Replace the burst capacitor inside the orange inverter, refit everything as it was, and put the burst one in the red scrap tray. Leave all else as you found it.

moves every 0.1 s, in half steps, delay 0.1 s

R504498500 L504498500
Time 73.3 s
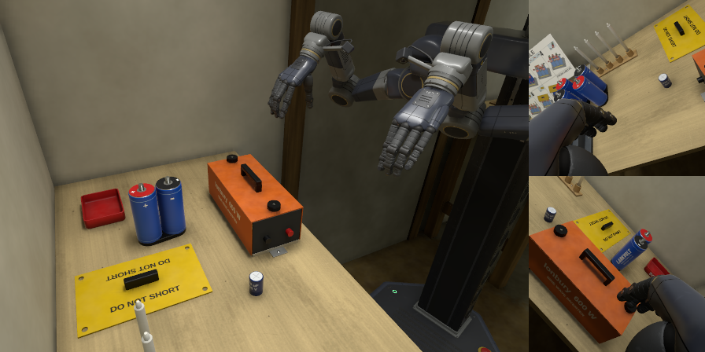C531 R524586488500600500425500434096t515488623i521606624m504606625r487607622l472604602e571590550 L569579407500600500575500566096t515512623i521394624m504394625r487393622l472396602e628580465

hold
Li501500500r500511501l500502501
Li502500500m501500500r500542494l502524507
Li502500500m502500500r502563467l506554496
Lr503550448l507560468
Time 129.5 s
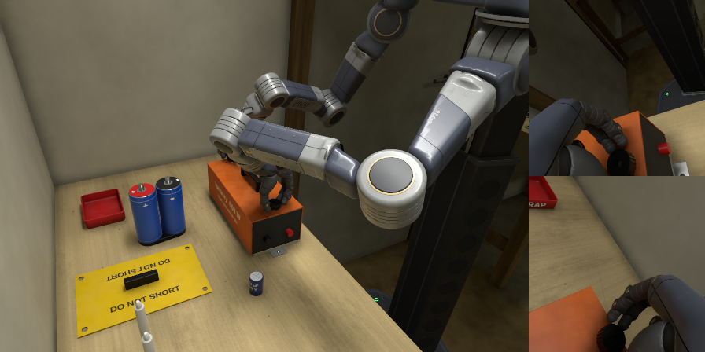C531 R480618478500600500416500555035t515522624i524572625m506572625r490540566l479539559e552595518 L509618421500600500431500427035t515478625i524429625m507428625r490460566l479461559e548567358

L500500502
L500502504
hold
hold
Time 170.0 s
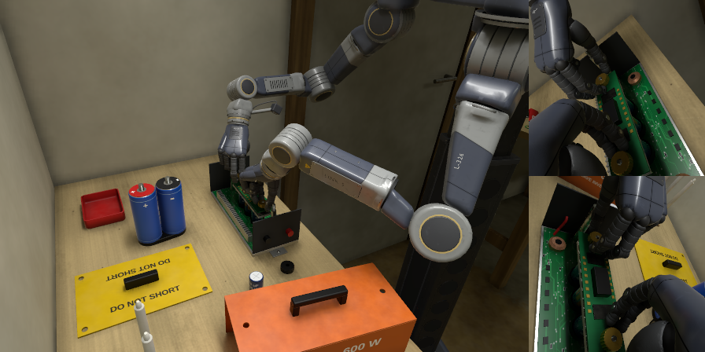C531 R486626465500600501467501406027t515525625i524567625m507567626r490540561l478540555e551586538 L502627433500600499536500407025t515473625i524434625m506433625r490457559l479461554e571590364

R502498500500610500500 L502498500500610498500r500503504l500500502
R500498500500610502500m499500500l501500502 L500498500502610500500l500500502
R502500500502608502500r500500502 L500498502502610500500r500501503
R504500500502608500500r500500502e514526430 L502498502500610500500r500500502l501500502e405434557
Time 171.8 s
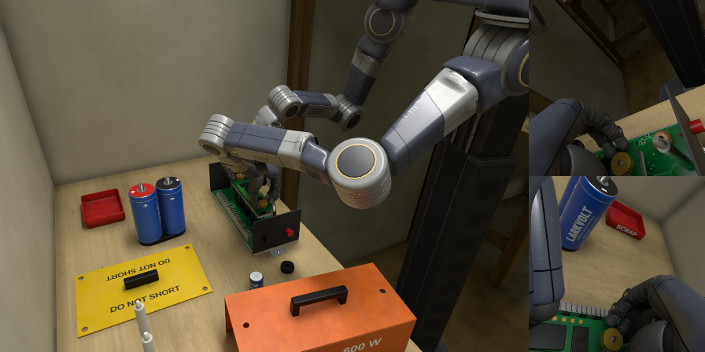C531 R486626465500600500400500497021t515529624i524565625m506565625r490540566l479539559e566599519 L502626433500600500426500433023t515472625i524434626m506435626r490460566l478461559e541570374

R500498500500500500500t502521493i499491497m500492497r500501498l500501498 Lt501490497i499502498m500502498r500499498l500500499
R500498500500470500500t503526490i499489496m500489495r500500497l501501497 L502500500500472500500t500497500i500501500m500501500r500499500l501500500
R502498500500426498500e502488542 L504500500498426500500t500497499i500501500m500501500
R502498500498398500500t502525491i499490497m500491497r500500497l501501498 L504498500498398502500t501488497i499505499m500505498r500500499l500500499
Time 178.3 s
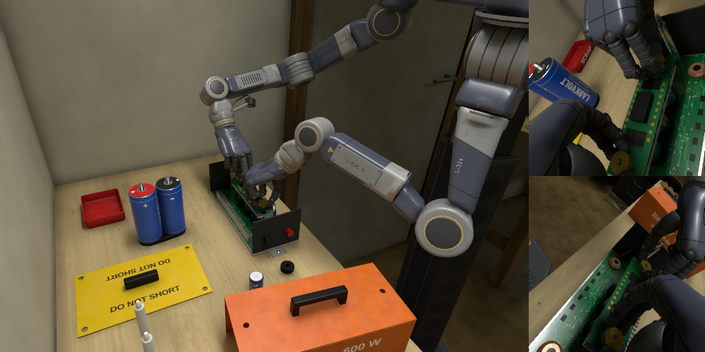C531 R486626466500600500570500429017t515531624i524563624m506563624r490543556l478542551e522567525 L502626434501600501600499491016t515468623i524438624m506437624r490458556l478458551e582600381

R504498496500388500500t501522492e445452405 L500500496498386502500t502477492r500499500
R504498498502400500500t501521493m500492497 L502498496498398502500t502479492i499509497m500510496
R504498498502442500500t501519494i498492498m500493498 L502498498498442500500t501482494i499507498m500507497
R504498498502480500500t500517495i498493498m500494498 L502498498500482500500t501486496i499505499m500505498
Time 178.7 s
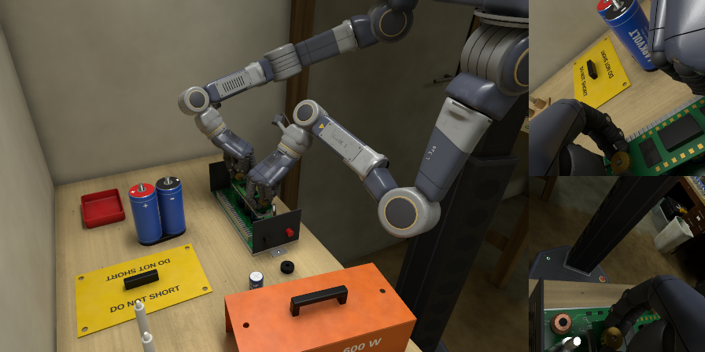C531 R486626466500600500600500496016t516531624i524563625m506563624r490543556l478542551e514559510 L502626434499600500579501561016t515469624i524438624m506437624r490457556l478458551e568596389

Rt500514495i498493498m500495498 Lt501488497i499504499m500504499
Rt499511496i499494498m500496498 L502498496500500500500t501490497i499504499
R506498497500502500500t499507498i500497499m500497499 Lt501493498i499503499m500503499
R506498497500506500500t500502500i500499500m500499500 L502500496500504500500t500498500i500501500m500501500
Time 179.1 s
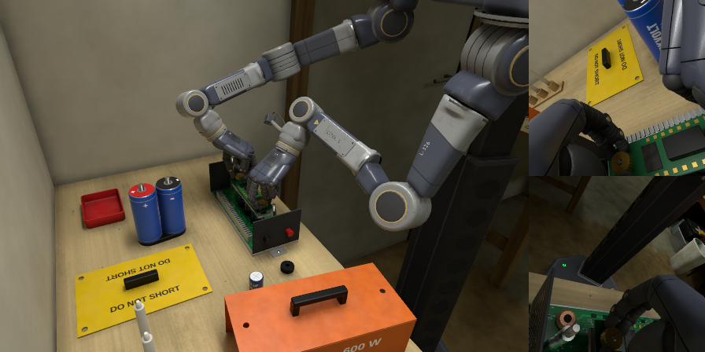C531 R486626466501600500600499500017t516531624i523563625m506564625r490543556l478542551e514559509 L502626434500600500577500564018t515469624i524437625m506437625r490457556l478458551e568596389

R504500498502522500500t500499500i500501500m500501500 L502500496500522500500t500501500i500499500m500499500
R504500500502562502500t500499500i500503500m500503500e516516545 L504500496500564500500t500501500i500497500m500497500e547512464
R504500500502598502500t500498500i500503500m500503500 L504502498500598498500t499501500i500497500
R504500502500608500500m500502500e550544590 L504498500500608500500t499500499
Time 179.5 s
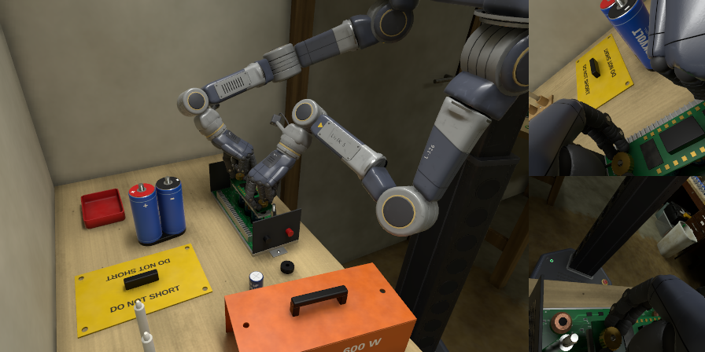C531 R486626465500600501595500468022t515528624i524565625m506566625r490543556l478542551e518563519 L502626433501600500593500536023t515473624i524435625m506435625r490457556l478458551e577599383

R504500502500608500500 L502498502502608502500i500499500
R502498502500608502500 L502498504502608502500e518492452
R502498500500608502500 L502498502500610502500
R502500498500610500500r500499502l500499501e589548554 L502498498500610500500t500502500r500502503l500502504
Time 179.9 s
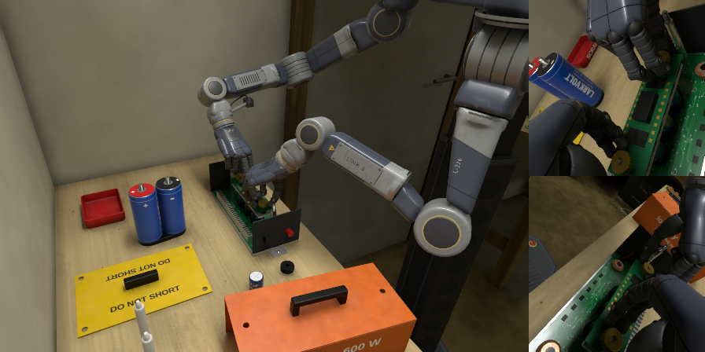C531 R486626466500600501540501408025t515527624i524567625m506567625r490543556l478542551e534575536 L502626433500600499590500456024t515472624i524434625m506434625r490457556l478458551e582598373

R502500498500610500500t500499500r500498504l501497503 L502498498502610498500i500499500m500499500r500503504l500501503
R504498500500608500500i500501500r500499503l501498505 L502498498502608498500r500502506l501502504
R504498498500606500500r500499506 L502498500502606500500t500500501l501501504
R504498498500604502500m500501501l500500502 L502498502502606500500l501501504
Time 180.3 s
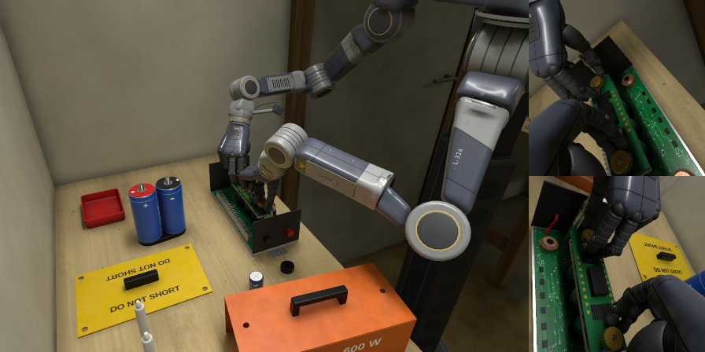C531 R486626466501600501460501408025t515526624i524567625m506567625r490541560l479539555e553585540 L502627433500600499529499404026t515474624i524433625m506433625r490460561l478460555e565585361

R502498500500604502500r500499505l500500502 L500496500502606498500r500500502l500500504
R500498500502606500500r500500502 L500496500502608500500r500500502l500500502
R502500500502612500500r500500502l500500502 L502498500502612500500r500500502
R504502500502594500500e502524436 L502498502500592500500r500500502
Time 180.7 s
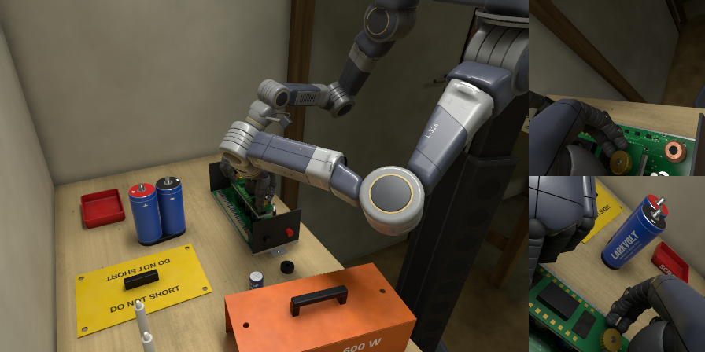C531 R486626465501600500406501465026t515526624i524568625m506568626r490540565l479539557e564597525 L502626433500600500450500413026t515474625i524433625m506433625r490460564l478461559e544572369

R504502502502548500500l500500502 L500496502500546500500
L502498500500512500500
hold
hold
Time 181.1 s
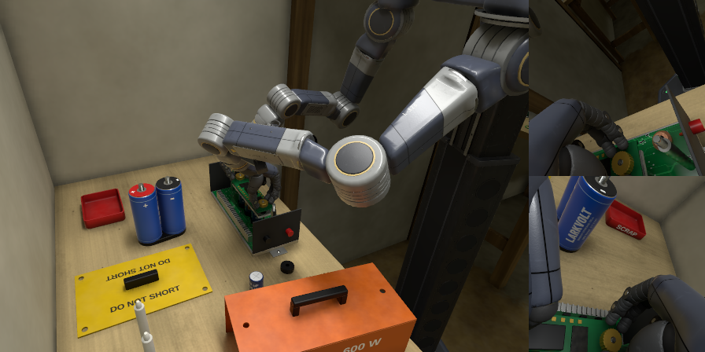C531 R486626465501600500400500497026t515526624i524568625m506568626r490540566l478539559e564598522 L502626433500600500425500434026t515474625i524433625m506433625r490460566l478461559e540569374

hold
Rt500503500i500497500m500496500 Lt500496500i500502501m500503501
Rt500506499i500498500m500497499 Li500503501m500504501
Rt502523492i498489497m500489495r500500498l501500498 Lt501496499i500501500m500501500
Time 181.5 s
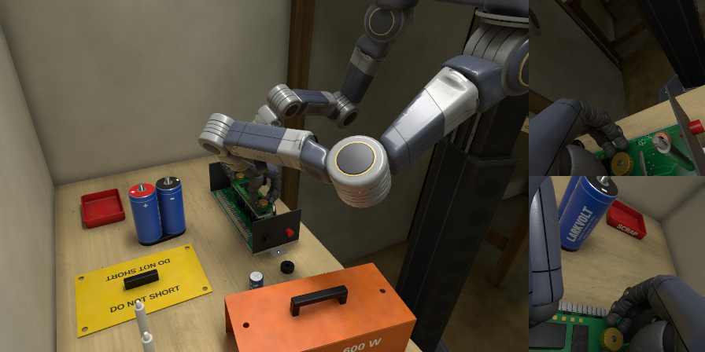C531 R486626465501600500400501497023t515528624i524566625m506566626r490540566l478539559e563598522 L502626433500600500426500433023t515472625i524434626m506434626r490460566l478461559e540569373

Rt500503499i500499500m500498499r499500500l501500500 Lt502484495i499506498m500506497r500500498l501500499
Rt501517495i499493498m500491497r500500498l500500499 Lt500498500i500502500m500501500r500500501l500500501
Rt503530487i498486495m499485494r500500497l500500498 Lt500496499i500502500m500503499r500500501
Rt504537483i498483494m499482492 Lt501488497i499506499m500507498r500500498l500500499
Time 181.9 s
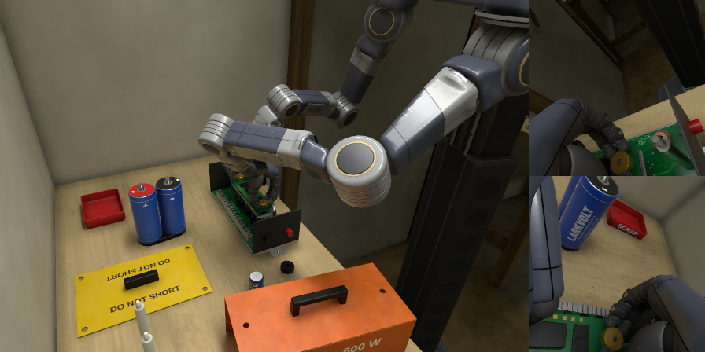C531 R486626465501600500400501497018t516530624i523563625m506564625r490540565l479539559e564598522 L502626433500600500426500433019t515470624i524436625m506436625r490460565l479461559e540569373

Rt503533485i498486495m500485493r500500497l501501497 Lt502481493i499508497m500509496l501500497
R500498500500496502500t502529488m500486494r500500497 L502500500500494500500t502485495i499505498m500506497r500500497
R500498500500456500500t502525490i498490496m500488495l501501498 L502500500500456500500t501488497m500505498r500500497l501499497
R502498500500410500500t501520493i499493498m500491497r500500497l500500498e492476563 L504500500500412502500t501489497i499504499r500500497e565544440
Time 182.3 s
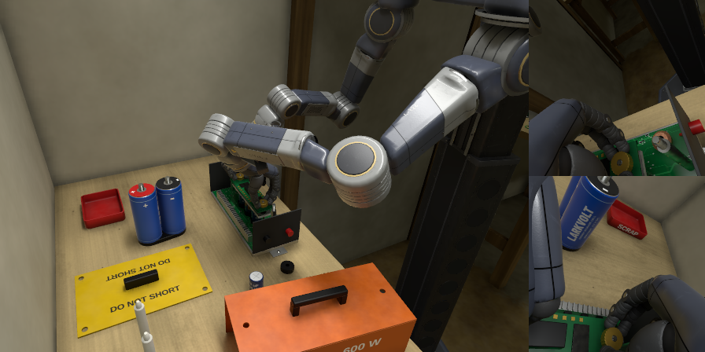C531 R486626465501600500400501491016t516531624i524562624m506562624r490540561l479540555e564598524 L502626433500600500430500429017t515469624i524438625m506437625r490460563l479461557e543571371

R502500500500392500500t500514496i499496499m500494498l500500498 L504500500500392502500t502486496i499505499m500506498r500500497l500500498
R502500500500390500500t500509498i499498500m500496499r500501497l500500498 L502500500500392500500r500500497l500500498
R502500500500392498500t500506498i499499500m500497499l500501498 L502500500500394500500t503487497l500500498
R502502502498394498500t499505499i500499500m501498500 L502500500500394500500t502489497r500499497l500499498
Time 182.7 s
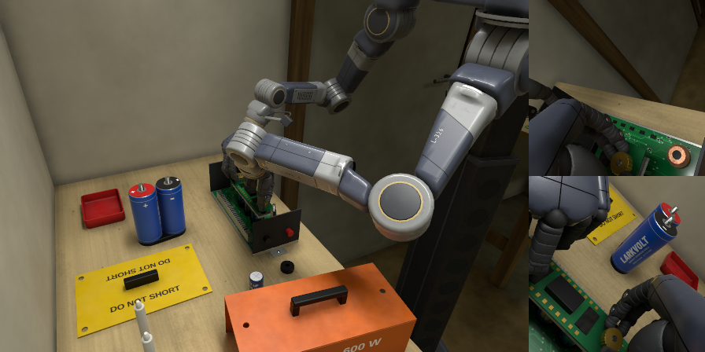C531 R486626465500600502437502423018t516530624i523563625m506563625r490541558l479540552e553586540 L502626433500600499501499400018t515469624i524438625m507437625r490460559l479460554e563584361

R502500500498392498500r499502500l500501500 L502500500500392500500t502490498i499504499m499505499l500499498
R502500500498390498500t499510497i500497499m500496498 L502500500500390500500t502491498i500503499
R502500500498388498500t500512497i499496499m500494498r499501500 L502500500500390500500t501493498m500504499r499498499l500499499
R502500500498388498500i499495499r500501499l500500499 L500500498500390500500t501495499i500502500m500503499r499498500l500499500
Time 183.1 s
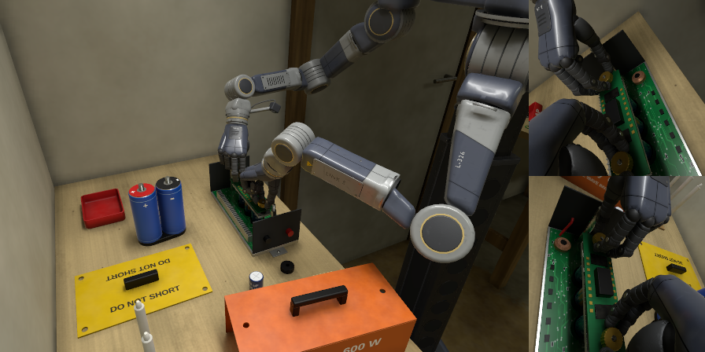C531 R486626466500600501513501401018t516530624i524563625m506563625r490543557l478541552e535574538 L502626433500600500574500433018t515470624i524437625m506437625r490459557l478459552e581596370

R502500498498388500500t500514496i499494499m500492498 L502502498498388500500t501496499i499501500m500502499r500499502l500500501e518526567
R502500498500388500500i499494498 L502502498498388500500t501496499r500501503l501501503
R504500498500386500500t499511497i499496499m500494498e429446404 L502502498498388500500t501497500i500501500r500501503
R504500498500386498500t499508498i500497499m500496498l500501500 L502502496498384500500m500501500r500501503l501501503
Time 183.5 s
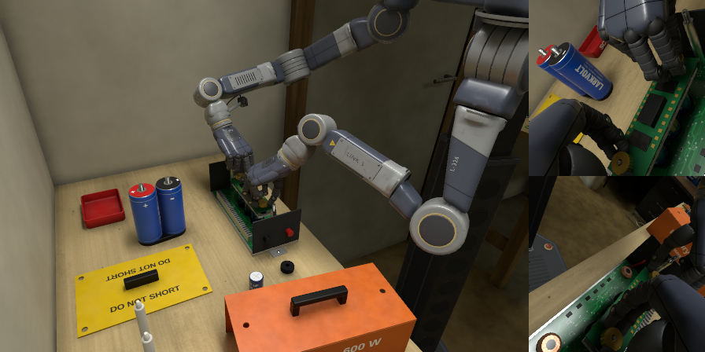C531 R486626466500600500583500444017t516530624i524563625m506563625r490543556l478541551e518563521 L502626433500600501599500510019t515470624i524437626m506436625r490458559l478459553e578599382

R502498498502400498500t499507498i500499499 L502500498498398500500m500502500
R504498498502442500500t499506499i500499500m500497499l501500501 L502496500500442502500m500501500r500500502l500501502
Rr500499501
Rt499509497i499496499m500495498 L502498500500498500500t501497499i499501499r500500501
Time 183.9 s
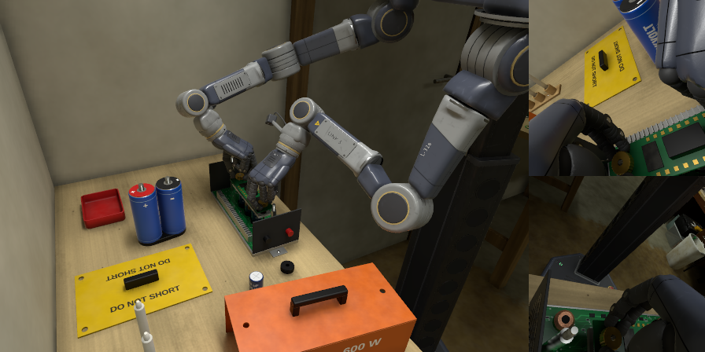C531 R486626465501600500600499499019t516530624i524564625m506563625r490543556l478542551e514558510 L502626433499600500577500564020t515471625i524437626m506437626r490459562l479460556e568596389

R504500500500500500500t498508498m500496499 Lr500501501
Rt498506498i499498499m500497499 Ll501500501
L502498498500500500500i500501500r500500501
Rt499505499i500499500m500498499 Lt501498500
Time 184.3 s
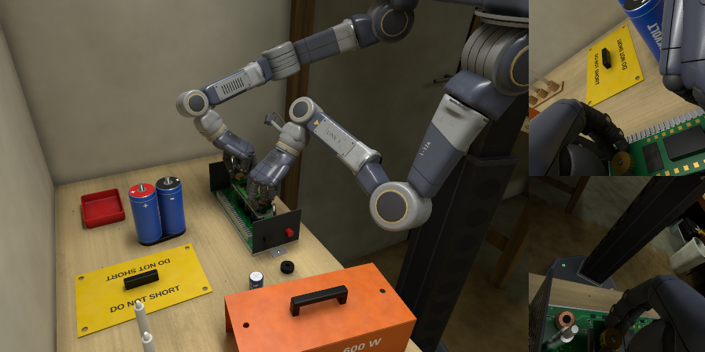C531 R486626465501600500600499499019t516529624i523563625m507563625r490542557l479541552e514558509 L502626433500600500577500564020t515471625i524436625m506437626r490460563l479461557e568596389

R504500500500504502500t500501500i500499500m500499500 L502498500500504500500t500499500i500501500l500500499
R504500500500522502500t500499500i500501500m500501500 L502500500500522500500t500501500i500499500m500499500r500500499e509502483
R502500500500562500500t500498500i500502500m500503500e514516545 L502502498500564500500t500502500i500497500m500497500
R502500500500598500500t500498500i500503500m500503500 L504500498500598498500t500503500i500496500m500496500
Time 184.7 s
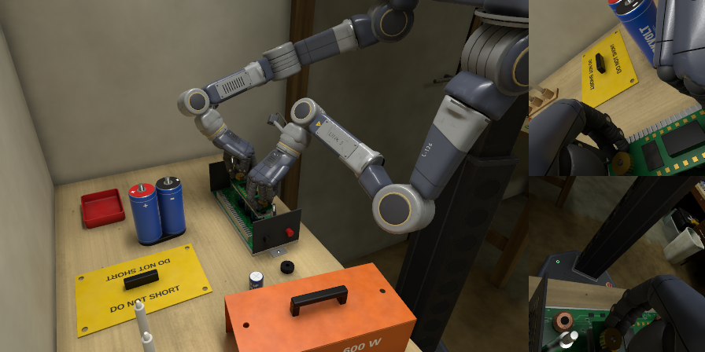C531 R486626465500600500597500477022t516528624i524564625m507564625r490542557l479541552e515560515 L502626433500600500589500545023t515473625i524435626m506436625r490459563l479461556e572598385

R504498500500610500500e550542590 L504498500500610500500e579516461
R504498502500610500500 L504498502500612502500i500499500m500498500r500500501l500500501
R502498502500610500500m500502500r500500501l500500501e576548579 L502498502500610502500r500500502l500500502
R502498500500610502500 L500498500500610500500t500499500
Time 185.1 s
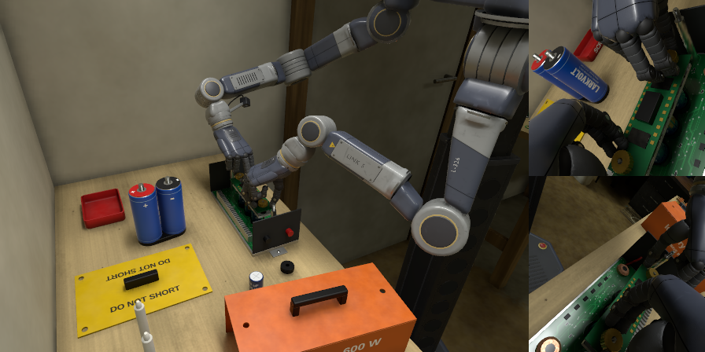C531 R486626466500600501548500412025t516526624i524567625m507567626r490542558l478541552e529570534 L502626433500600499593500464028t515475625i524433626m506433626r490460564l478461557e584599376

R502500500500610502500m500501500r500500502l500498502e587548556 L502500498500610500500r500500502l500500502
R502500498500610500500i500501500l500499502 L502500496502610498500
R504498498500606500500t499500500r500497504 L502500496502606498500
R502498498500602500500r500498504l500500502 L502498498502602498500r500500501
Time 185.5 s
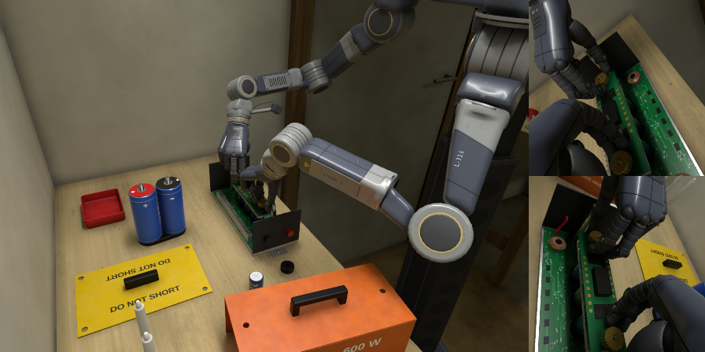C531 R486626466500600501477501403026t516526624i524567625m507568625r490542560l478540554e544578542 L502626433500600499546499411027t515474625i524433626m506432626r490460565l478461559e574591363

R502498498500600500500r500499504 L502498500500602500500
R502498500500602502500r500500503l500500502 L500498502500604500500
R502498500500606502500 L502498502502608500500l501500500
R502500500502612500500r500500502l500500502 L502498500502612500500e405436559
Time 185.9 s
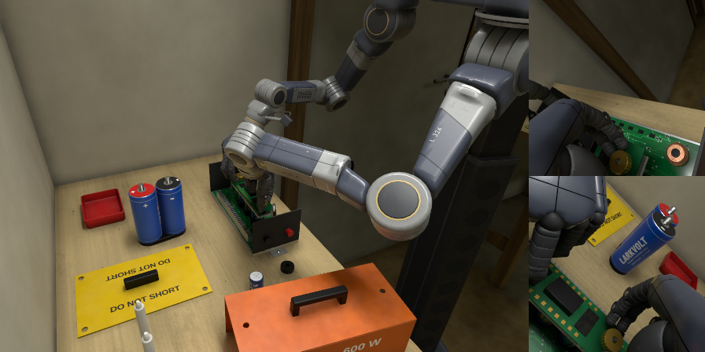C531 R486626465500600499411500455026t515526624i524567625m507568626r490540565l478540556e562593533 L502626433500600499459499409027t515474625i524433626m506432625r490460566l478461559e549575365

R502500502502594500500 L500496500500592500500
R502502502502548502500 L500496500500546500500
R504502502502514500500l501499502 L504500502500512500500
hold
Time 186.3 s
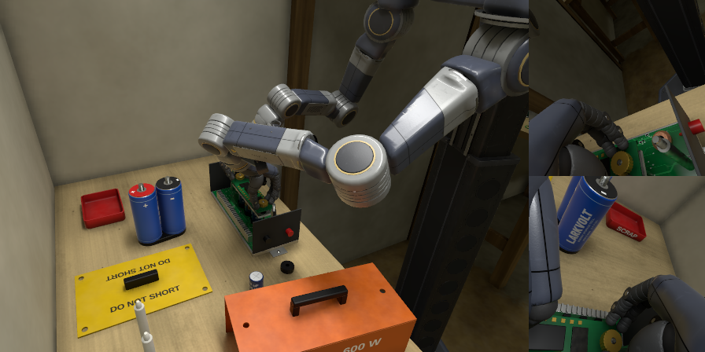C531 R486626465500600500400500497026t515526624i524567625m507568626r490540566l478540558e563598523 L502626433500600500425500433027t515474625i524433626m506432625r490460566l479461559e540568373

R504500500
hold
Rt500504500i500497500m500496500 Lt500496500i500504500m500504500
Rt501506499i500498500m500497499 Lt501489498i499505499m500504499r500500499
Rt502523492i499489497m499489495r500500498l500500498 L502498498t500497500i500503500m500503500r500501500
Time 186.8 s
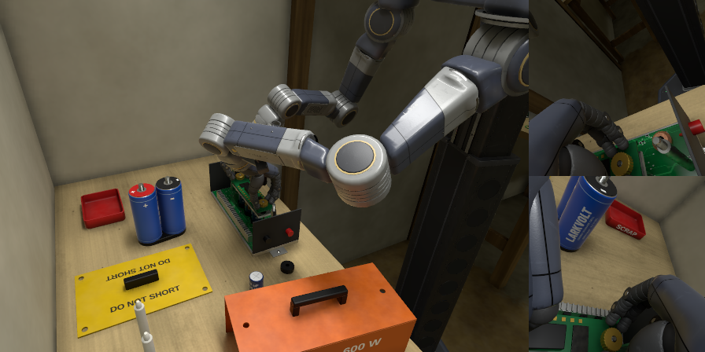C531 R486626465500600500400500497023t515528625i524566625m507566626r490540566l479539559e563597523 L502626433500600500425500433023t515472625i524435626m506434625r490460566l479461559e540568373

Rt503532487i498485495m499485493r500500497l501500497 Lt500498499
R502498500500494500500r500500497 L502498500500494500500
R500498502502456500500t504533485i498486495m499484493r500500497l501501497e497488534 L502500500500456500500m500502500
R500498502502410500500t503531486i498487495r500500497 L502500500500412500500r500499500
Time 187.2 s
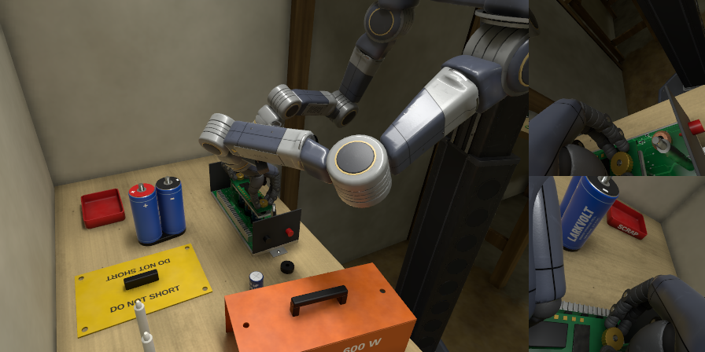C531 R486626465501600500400501491016t516532624i524562624m506564624r490540563l479539557e563597526 L502626433500600500430500429021t515471624i524436626m506436626r490460566l479461559e543570370

R500498502500394500500t502528488i498490496m500487495r500500497l500500498 L504498500500394500500t500498500e585554440
R500500502498396500500t499523490i498492497m501490496r500500497l500500498 L502498500500396500500t500497500
R500500502498396498500t498520493i499494498m501492497l500500498 L500498500500398500500m501503499
R500500502500398498500t497516495i499495499m501493498r500501497l500501498 L500500498500398500500m501503498
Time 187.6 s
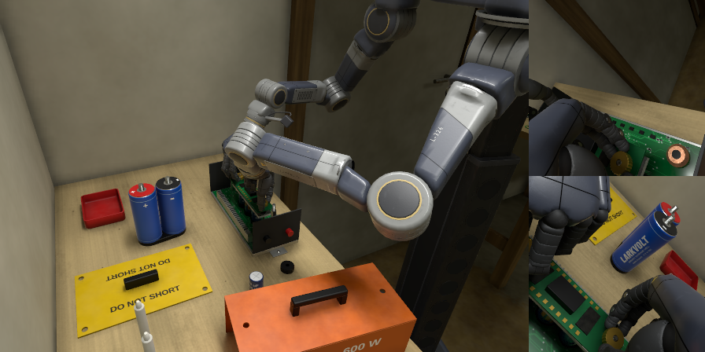C531 R486626465501600501435501424015t518532623i523562624m506563624r490540559l479540554e553584542 L502626433500600499499499400020t514471625i524436626m506435626r490460566l479461559e561582360

R500500500498398500500t497514496i499496499m500493498l500501498 L502500498500398502500t501497499
R500500498498394500500t497513496m500494498 L502498500500396502500i500502499
R500500498498392498500t497512496i499497499r499501499l500501499 L502498500500394500500m499503499
R500500498500390498500m500495498 L502498500500392500500t502497499
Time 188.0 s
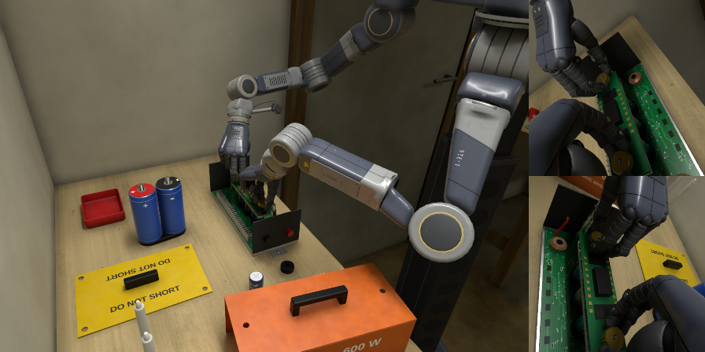C531 R486626466500600501508501400017t517532624i523563624m506564625r490541557l478541551e536573540 L502626433500600500570500429020t514471624i524436625m507436625r490460566l479461559e579594367

R500500498500388498500t497516495i499495499m500493498r500501499e411448428 L502500498500390500500m499503499
R502500496498388498500t498519494i499493498m500491497r500502499 L502500498498388500500t502496499i499501500e491516559
R502498496500388498500t498522492i499491497m500489496 L502502498498388500500t502495499m500503499
R502500496500384500500t498520492i499492497 L502502498498386500500
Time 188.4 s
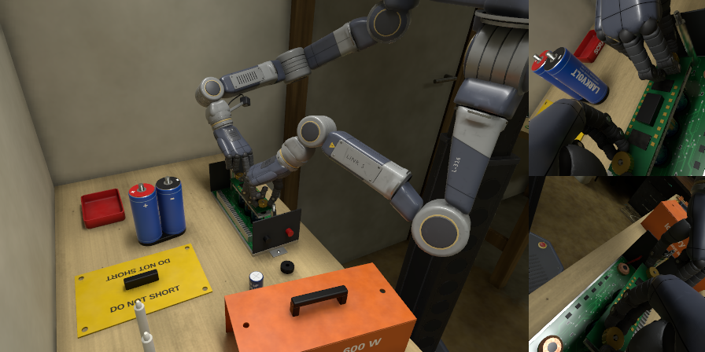C531 R486626466500600501572500431016t516532624i523563625m506564625r490542556l478542551e522565528 L502626433500600501600500494020t515471624i524436625m506437625r490460566l479461559e582599379

R504498496500388500500t498518493i499494498m500491496e457458402 L502500498498390500500e406474549
R504498496500426498500t497517494 L502498500498428500500i500502500
L502498500498472500500t502494500
R506498495500494500500t498519493m500490496 L502498500m500501500
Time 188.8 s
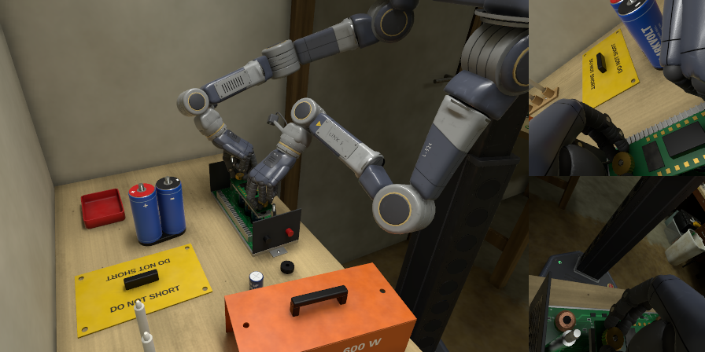C531 R485626466500600500600500498016t516532624i524562624m506564624r490543556l478542551e513557510 L502626433499600501577500563020t514472624i524437626m506438625r490460566l479461559e568596388

Ri499493498 Lt503493499
Rt498516495i499495499m500492497 Lt503496499i499499499m500498500
R506498495502502500500t499506498i499498499m500497499 L500500498500504498500t503498499i499497499m500496500
R506498495500512500500t500499500i500501500m500501500 L500500498500512498500i500496499m500496499
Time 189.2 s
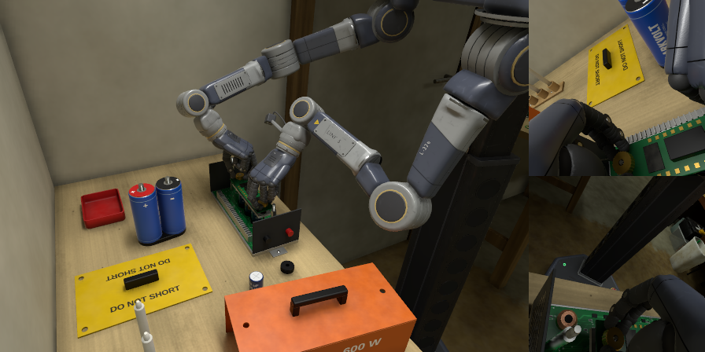C531 R485626466500600500600500499016t516532624i524562624m506564624r490543556l478542551e513557510 L502626433499600500577501564020t515471625i524436626m506437625r490460566l479461559e567596388

R506500495500550500500t500498500i500502500m500502500 L502502498500550498500t502499498m500497500
R504500496500590500500i500502500m500502500e528530570 L502502498498592498500e568520456
R504500500500608500500m500501500 L504500498498608500500i500500501
R504498502500610500500e559544593 L504498500500612500500t500499500e558506459
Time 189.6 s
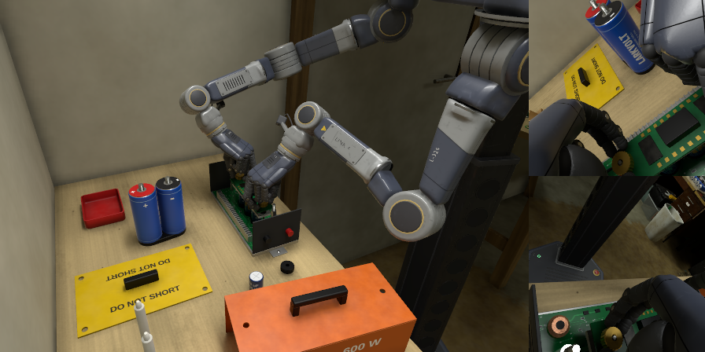C531 R486626465500600501589500454022t515529624i524565624m506566625r490543556l478542551e519563523 L502626433501600500598499522025t517472624i524432625m506433625r490460566l479461559e580599381

R504498502500610502500m500499500 L502498502500612502500t499500500
R502498500500610502500i500499500e579546577 L502498500500610502500t498501501e485472429
R502498498500610500500 L502500498500610500500t498502501
R502500498500610500500 L502502496500612498500
